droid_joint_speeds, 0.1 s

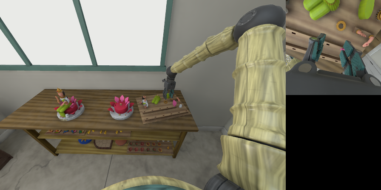R joints 136 35 6 94 -40 -49 10, 748 -476 127, -6 1 -100, -2 -100 -1, 52. Torso joints 642. Base. Head -19 38. Camera 132 -29 703, 75 -25 -61, -32 -95 0

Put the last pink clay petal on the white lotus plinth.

[0.03, 0.15, -0.16, -0.05, 0.00, 0.00, -0.07, 0.54, 0.003, 0.000, 0.000, 0.00, 0.00, 0.00]
